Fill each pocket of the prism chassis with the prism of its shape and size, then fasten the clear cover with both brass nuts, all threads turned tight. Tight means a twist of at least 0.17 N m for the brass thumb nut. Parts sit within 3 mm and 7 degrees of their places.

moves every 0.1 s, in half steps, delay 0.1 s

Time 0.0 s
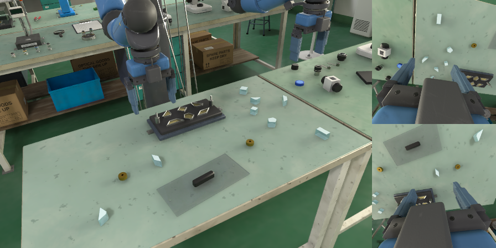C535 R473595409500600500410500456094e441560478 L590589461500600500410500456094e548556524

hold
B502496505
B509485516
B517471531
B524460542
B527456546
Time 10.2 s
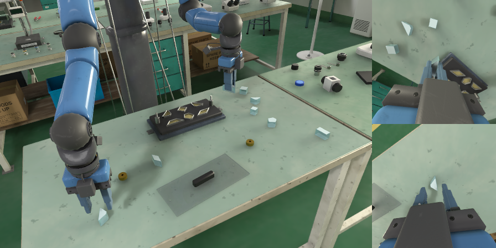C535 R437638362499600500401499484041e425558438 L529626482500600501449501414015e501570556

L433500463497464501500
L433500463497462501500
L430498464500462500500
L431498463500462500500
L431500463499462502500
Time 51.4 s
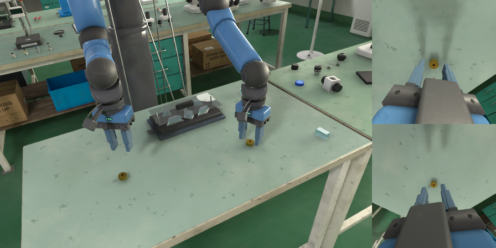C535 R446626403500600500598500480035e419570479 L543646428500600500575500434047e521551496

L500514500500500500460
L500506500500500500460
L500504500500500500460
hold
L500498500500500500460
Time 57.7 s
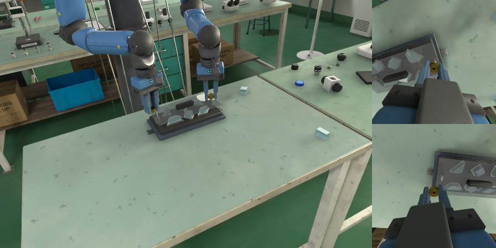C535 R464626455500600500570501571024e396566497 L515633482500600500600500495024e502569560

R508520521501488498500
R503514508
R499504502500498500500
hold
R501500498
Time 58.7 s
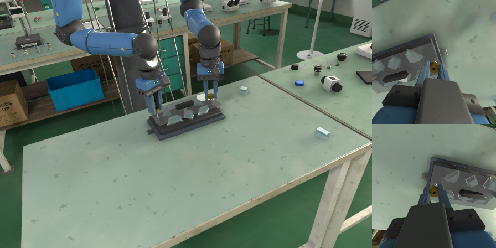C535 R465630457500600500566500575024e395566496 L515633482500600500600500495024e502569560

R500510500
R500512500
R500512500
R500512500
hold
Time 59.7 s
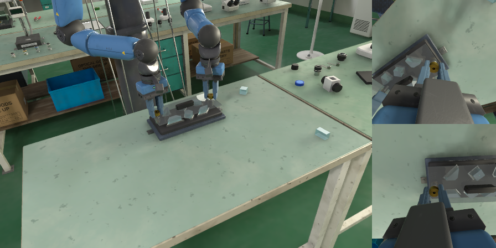C535 R465633457500600500591500540024e395566495 L515633482500600500588500453024e502569560

R500500500500606500500 L500500500500604500500
R500500500500606500500 L500500500500606500500
R500502500500606500500 L500500500500606500500
R500502500500606500500 L500500500500604500500
R500500500500606500500 L500500500500604500500
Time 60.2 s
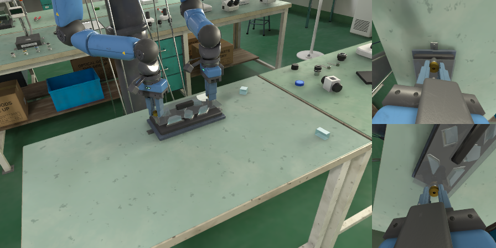C535 R465633457500600500583500444024e395566495 L515633482500600500508500400024e502569561

R500500500500606500500 L500500500500606500500
R500500500500606500500 L500500500500606500500
R500500500500606500500 L500500500500606500500
R500502500500606500500 L500500500500606500500
R500502500500606500500 L500500500500606500500
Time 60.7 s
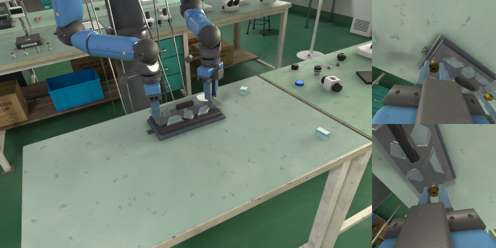C535 R465633457500600500507500400024e395566495 L515633482500600500427500432024e502569561

R500500500500606500500 L500500500500606500500
R500500500500606500500 L500500500500606500500
R500500500500606500500 L500500500500606500500
R500500500500606500500 L500500500500606500500
R500500500500604500500 L500500500500606500500
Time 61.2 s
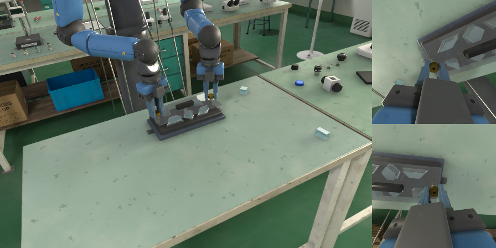C535 R465633457500600500414500449024e395566495 L515633482500600500406500535024e502569560

R500500500500606500500 L500500500500606500500
R500500500500606500500 L500500500500606500500
R500500500500606500500 L500500500498606499500
R500500500500606500500 L500500500498606499500
R500502500500606500500 L500500500500606500500
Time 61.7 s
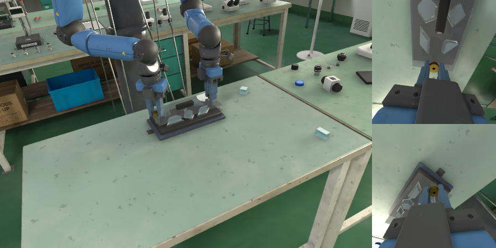C535 R465633457500600500411500545024e395566496 L515633482500600500480500598024e502569560

R500500500500606500500 L500500500500606500500
R500500500500606500500 L500500500500604500500
R500500500500606500500 L500500500500606500500
R500502500500604500510 L500500500500604500510
R500502500500594500500 L500500500500594500500
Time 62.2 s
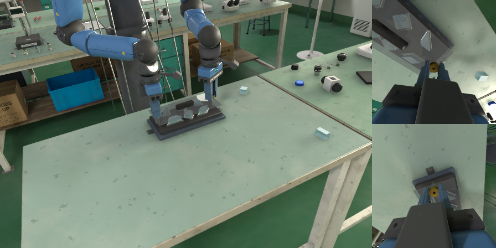C535 R465633457500600500481500598024e395566496 L515633482500600500565500576024e502569560

R500502500500578500500 L500500500500580500500
R500502500500546500500 L500500500500548500500
R500500500500516500500
hold
L500500500
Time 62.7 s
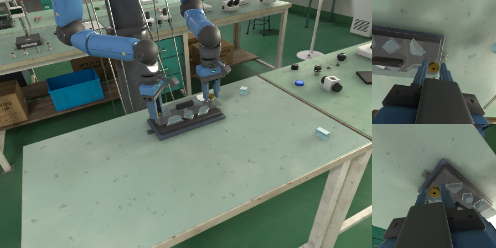C535 R465634457500600500528500596034e395566496 L515634482500600500592500538034e502569560

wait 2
R500498500500466500500 L500498500500466500500
R500498500500432500500 L500498500500432500500
R500498500500412500500 L500500500500412500500
R500498500500400500500 L500500500500400500500
R500500500500394500500 L500498500500394500500
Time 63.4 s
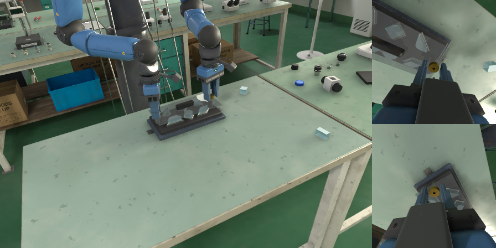C535 R465633457500600500485500599034e395566496 L515633482500600500568500573034e502569560

R500500500500394500500 L500498500500394500500
R500500500500396500500 L500500500500394500500
R500498500500394500500 L500500500500394500500
R500500500500394500500 L500500500500396500500
R500500500500394500500 L500500500500394500500
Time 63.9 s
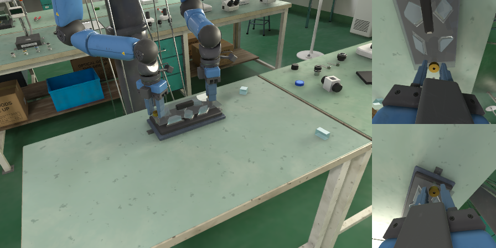C535 R465633457500600500405500531034e395566496 L515633482500600500465500594034e502569560

R500500500500394500500 L499500502500394500500
R500500500500394500500 L499500502500394500500
R500500500500396500500 L500500500500394500500
R500498500500396500500 L500500500500394500500
R500498500500394500500 L500498500500396500500
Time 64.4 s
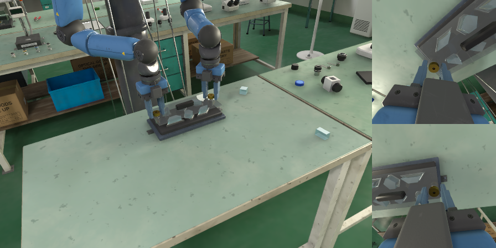C535 R465633457500600500423500436034e395566496 L515633482500600500402500520034e502569560

R500500500500394500500 L500498500500396500500
R500500500500394500500 L500500500500394500500
R500500500500394500500 L500500500500394500500
R500500500500394500500 L500500500500394500500
R500500500500394500500 L500500500500394500500
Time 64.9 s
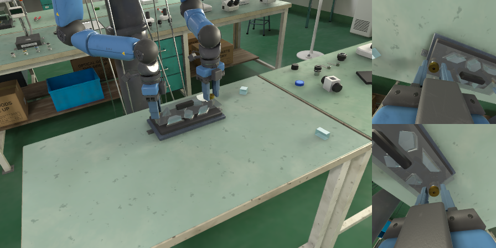C535 R465633457500600500513500401034e395566496 L515633482500600500431500428034e502569560

R500500500498394499500 L500500500500394500500
R500500500498394499500 L500500500500394500500
R500498500500396500500 L500500500500396500500
R500498500500396500500 L500498500498396499500
R500500500500394500500 L500498500498394499500
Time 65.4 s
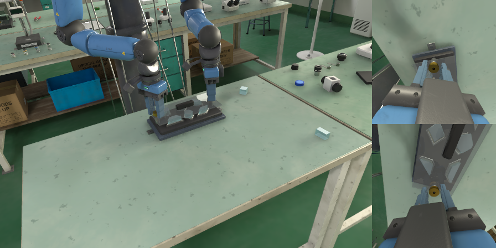C535 R465633457500600500591500458034e395566496 L515633482500600500523500403034e502569560

R499500502500394500500 L500500500500394500500
R500500500500394500500 L500500500500394500500
R500500500500396500481 L500500500500396500480
R500500500500406500500 L498500499500406500500
R500500500500426500500 L500500500500426500500
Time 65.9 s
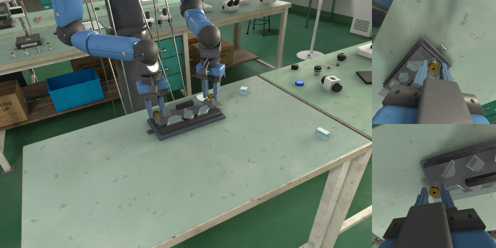C535 R465633457500600500585500553034e395566495 L515633482500600500594500467031e502569560

R500500500500488500500 L500500500500486500500
R500500500500550500500 L500500500500550500500
R500500500500586500500 L500500500500586500500
R500498500500600500500 L500500500500600500500
R500500500500604500500 L500500500500606500500
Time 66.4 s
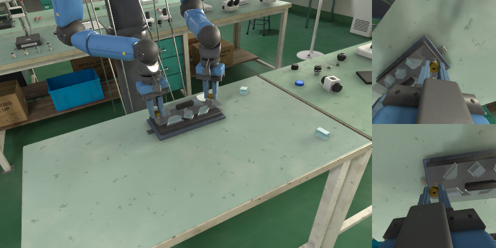C535 R465633457500600500595500530024e395566495 L515633482500600500584500445023e502569560

R500500500500606500500 L500500500500606500500
R500500500500606500500 L500500500500606500500
R500500500500606500500 L500500500500606500500
R500500500500606500500 L500500500500606500500
R500500500500606500500 L500500500500606500500
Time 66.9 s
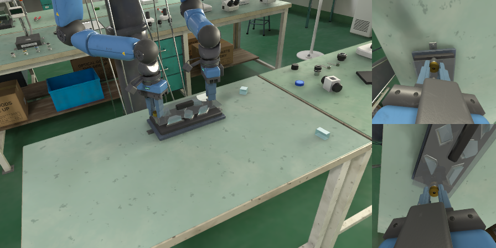C535 R465634457500600500577500436024e395566496 L515633482500600500498500400023e502569561

R500500500500606500500 L500500500500606500500
R500500500500606500500 L500500500500606500500
R500500500500606500500 L500500500500604500500
R500500500500606500500 L501500498500606500500
R500500500500604500500 L501500498500606500500
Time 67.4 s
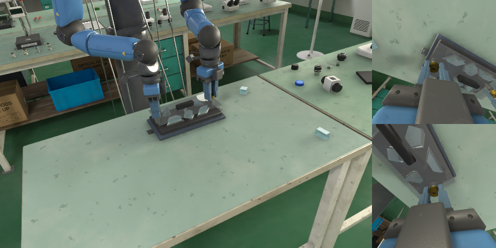C535 R465634457500600500487500401024e395566496 L515633482500600500415500448023e502569561

R500500500500606500500 L501500498500606500500
R500500500500606500500 L501500498500606500500
R500500500500606500500 L501500498500606500500
R500500500500606500500 L500500500500606500500
R500498500500606500500 L500500500500606500500
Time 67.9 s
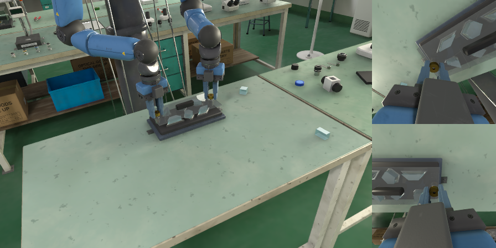C535 R465634457500600500409500458024e395566495 L515634482500600500410500545023e502569561

R500498500500606500500 L500500500500606500500
R500500500500606500500 L498500499500606500500
R500500500500606500500 L498500499500606500500
R500500500500606500500 L498500499500606500500
R500500500500606500500 L498500499500606500500
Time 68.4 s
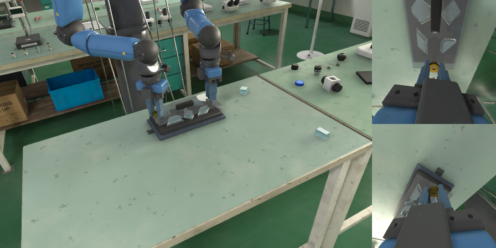C535 R465634457500600500416500554024e395566495 L515634482500600500490500600023e502569560

R500498500500606500500 L500500500500606500500
R500500500500606500500 L500500500500606500500
R500500500500604500510 L500500500500604500510
R500500500500594500500 L500500500500594500500
R500500500500578500500 L500500500500578500500
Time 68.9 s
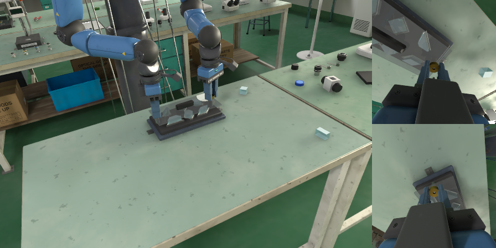C535 R465634457500600500490500600024e395566495 L515634482500600500572500570023e502569560

R500500500500546500500 L500500500500546500500
R500500500500516500500 L500500500500516500500
hold
hold
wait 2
R500498500500466500500 L500498500500466500500
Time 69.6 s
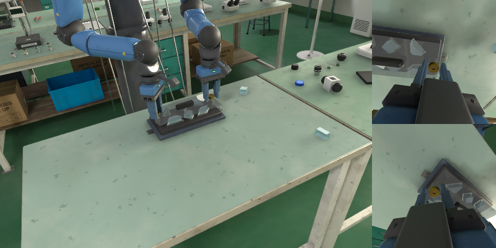C535 R465634457500600500528500596034e395566495 L515634482500600500592500538033e502569560

R500498500500432500500 L500498500500430500500
R500500500500410500500 L500500500500410500500
R500500500500400500500 L500500500500400500500
R500500500500396500500 L500500500500396500500
R500500500500394500500 L500500500500396500500
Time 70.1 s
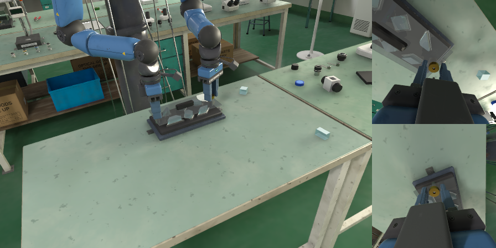C535 R465634457500600500456500590034e395566495 L515634482500600500543500590033e502569560

R500500500500394500500 L499500502500394500500
R500500500500394500500 L499500502500394500500
R499498502500394500500 L500498500500394500500
R499498502500394500500 L500498500500394500500
R500500500500394500500 L500500500500394500500
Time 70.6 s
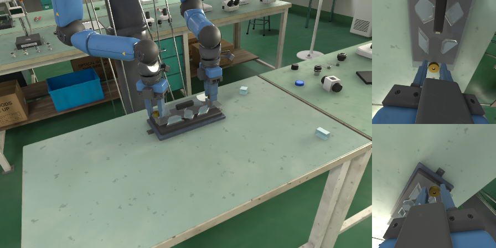C535 R465634457500600500401500511034e395566495 L515633482500600500446500584033e502569561

R501500498500396500500 L500500500500396500500
R500500500500396500500 L500500500500396500500
R500500500500394500500 L500500500500394500500
R500500500500394500500 L500500500500394500500
R500500500500394500500 L500498500500394500500
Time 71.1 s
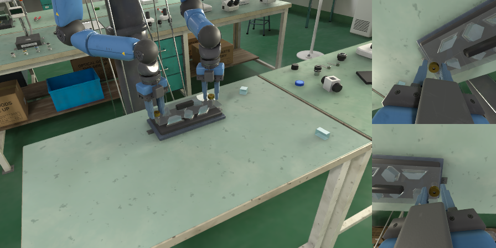C535 R465634457500600500437500422034e395566496 L515634482500600500400500500033e502569560

R500500500499394502500 L500500500500394500500
R500498500499394502500 L500500500500394500500
R500498500500394500500 L500500500500394500500
R500500500500394500500 L500498500500394500500
R500500500500394500500 L500500500500394500500
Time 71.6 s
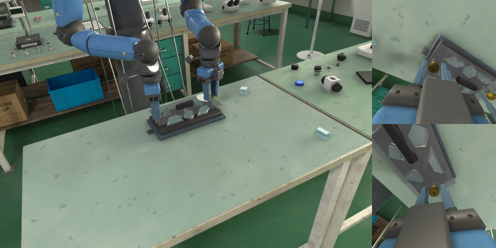C535 R465634457500600500533500406034e395566495 L515634482500600500447500415033e502569560

R500500500500396500500 L500500500500396500500
R500500500500394500500 L500500500498394499500
R500500500500394500500 L500498500498394499500
R500500500500394500500 L500500500499394502500
R500498500500394500500 L500500500499394502500
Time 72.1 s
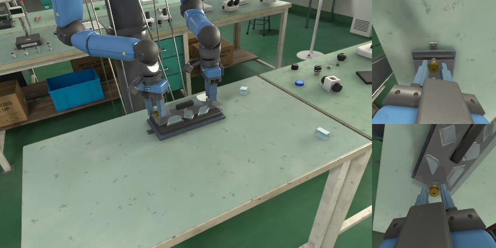C535 R465634457500600500597500477034e395566495 L515633482500600500543500410033e502569560

R500498500500394500500 L500500500500394500500
R500500500500396500481 L498500499500396500481
R500500500500406500500 L498500499500406500500
R500500500500428500500 L500498500500428500500
R500500500500488500500 L500498500500488500500
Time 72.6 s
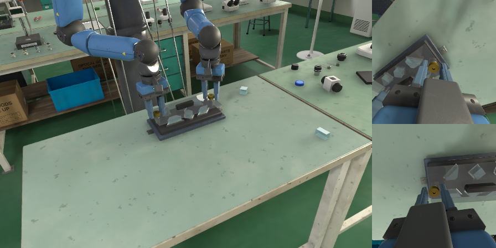C535 R465634457500600500576500565034e395566495 L515634482500600500598500481028e502569560

R500500500500550500500 L500500500500548500500
R500500500500586500500 L500500500500586500500
R500500500500600500500 L500500500500602500500
R500500500500604500500 L500500500500604500500
R500500500500606500500 L502500501500604500500
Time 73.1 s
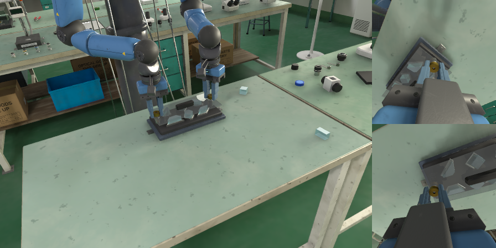C535 R465634457500600500599500511024e395566495 L515634482500600500571500429023e502569560

R500500500500606500500 L502500501500606500500
R500500500500606500500 L502500501500606500500
R500500500500606500500 L502500501500606500500
R500500500500606500500 L502500501500606500500
R500500500500606500500 L501500498500606500500
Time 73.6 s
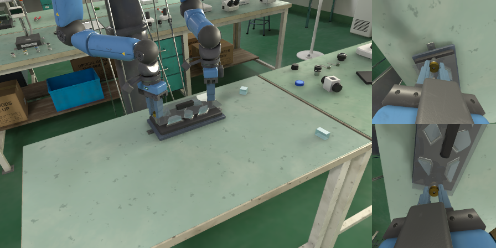C535 R465634457500600500563500422024e395566495 L515634482500600500478500402023e502569560

R500500500500606500500 L501500498500606500500
R500500500500606500500 L501500498500606500500
R500500500500604500500 L501500498500606500500
R500500500500606500500 L501500498500606500500
R500500500500606500500 L501500498500606500500
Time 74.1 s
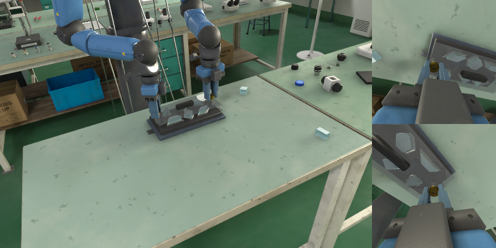C535 R465634457500600500468500405024e395566496 L515634482500600500406500466023e502569560

R500500500500606500500 L501500498500606500500
R500500500500606500500 L501500498500606500500
R500500500500606500500 L501500498500604500500
R500500500500606500500 L499500497500604500500
R500500500500604500500 L499500497500606500500
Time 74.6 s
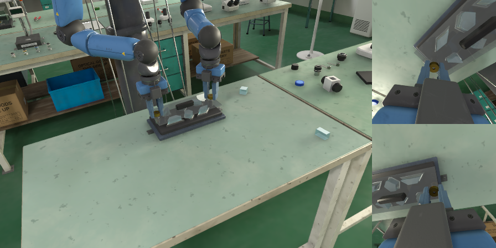C535 R465634457500600500403500477024e395566496 L515634482500600500421500561023e502569560

R500500500500606500500 L498500499500606500500
R500500500500606500500 L498500499500606500500
R500500500500606500500 L498500499500606500500
R500500500500606500500 L498500499500606500500
R498500499500604500500 L498500499500606500500
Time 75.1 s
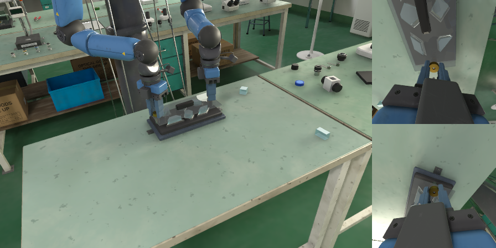C535 R465634457500600500422500562024e395566495 L515634482500600500500500600023e502569560

R498500499500606500500 L498500499500606500500
R498500499500604500510 L498500499500604500510
R498500499500594500509 L500500500500594500500
R498500499500580500500 L499500502500578500500
R498500499500548500500 L499500502500546500500
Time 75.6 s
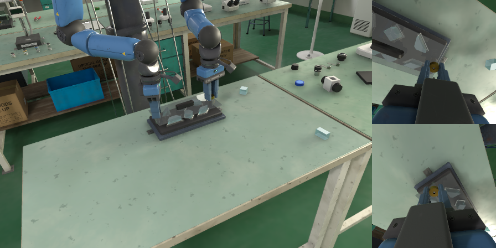C535 R465634457500600500514500599026e395566495 L515634482500600500586500551033e502569560

L498498499500516500500
hold
R502498501
L502500501500500500500
hold
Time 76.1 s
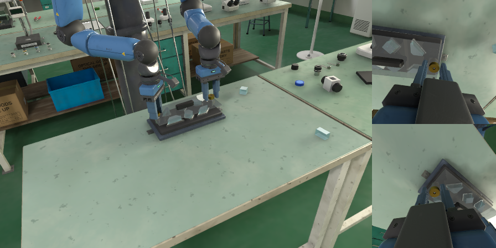C535 R465634457500600500528500596033e395566495 L515634482500600500592500538033e502569560

R500500500 L500500500
hold
hold
R500500500500466500500 L500500500500466500500
R500500500500432500500 L500500500500430500500
R500500500500412500500 L500500500500410500500
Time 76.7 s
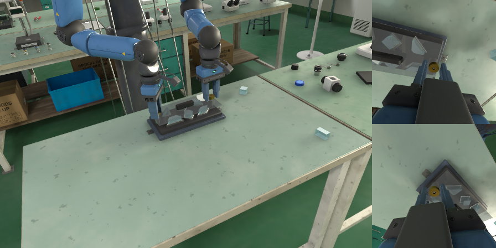C535 R465634457500600500503500600033e395566495 L515634482500600500580500561033e502569560

R500500500500400500500 L500500500500400500500
R500500500500394500500 L500500500500396500500
R499500502500394500500 L500498500500396500500
R499498502500394500500 L500498500500394500500
R500498500500394500500 L500500500500394500500
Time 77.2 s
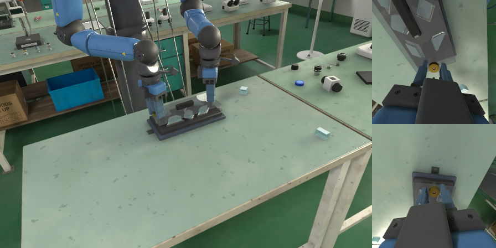C535 R465634457500600500418500558033e395566495 L515634482500600500494500600033e502569560

R500500500500394500500 L500500500500394500500
R500500500500396500500 L500500500500394500500
R500500500500396500500 L500500500500394500500
R500500500500394500500 L500500500500394500500
R500500500499394502500 L500500500500394500500
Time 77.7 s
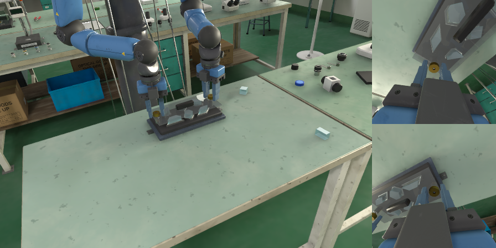C535 R465634457501600500408501462033e395566496 L515634482500600500412500548033e502569560

R500500500499394502500 L500500500500396500500
R500500500500394500500 L500498500500396500500
R500498500500394500500 L499498502500394500500
R500498500500394500500 L499500502500394500500
R500500500500394500500 L500500500500394500500
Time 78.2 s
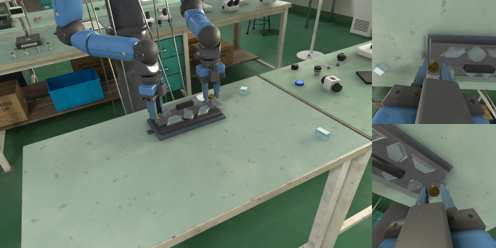C535 R465634457500600500483500401033e395566495 L515634482500600500412500452033e502569560

R500500500500396500500 L500500500500394500500
R500500500500396500500 L500500500500394500500
R500500500500394500500 L500500500500394500500
R500500500500394500500 L500500500498396499500
R500500500500394500500 L500500500498396499500
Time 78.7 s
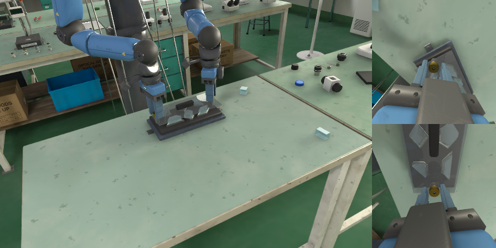C535 R465634457500600500574500433033e395566495 L515634482500600500494500400033e502569560

R500498500500394500500 L500498500500394500500
R500498500500394500500 L500498500499394502500
R500500500500394500500 L500500500500394500500
R500500500500394500500 L500500500500394500500
R500500500500396500481 L500500500500396500481
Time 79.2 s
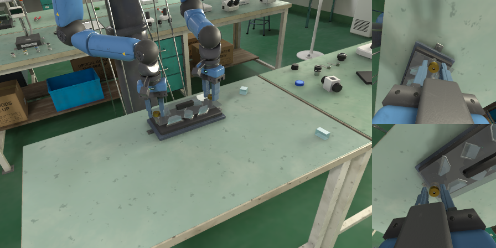C535 R465634457500600500596500527033e395566495 L515634482500600500581500442033e502569560

R500500500500406500500 L500500500500406500500
R500500500500428500500 L500500500500426500500
R500500500500488500500 L500498500500486500500
R500500500500548500500 L500500500500550500500
R500500500500586500500 L500500500500586500500
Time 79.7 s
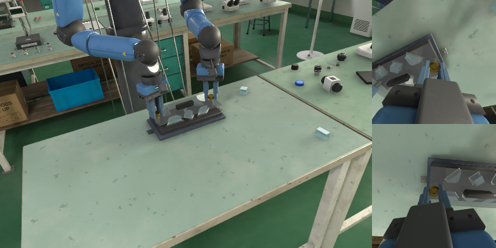C535 R465634457499600500583500556024e395566495 L515634482500600500595500470024e502569560

R500500500498600499500 L500500500500600500500
R500500500498604499500 L500500500500606500500
R500500500500606500500 L500500500500606500500
R500500500500606500500 L500500500500606500500
R500500500500606500500 L500500500500606500500
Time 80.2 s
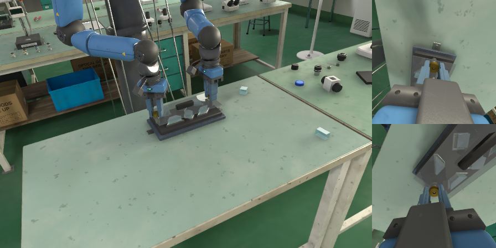C535 R465634457500600500593500462024e395566495 L515634482500600500528500404024e502569560

R500500500500606500500 L500500500500606500500
R500500500500606500500 L500500500500606500500
R500500500500606500500 L500500500500606500500
R500500500500606500500 L500500500500606500500
R500500500500606500500 L500500500500606500500
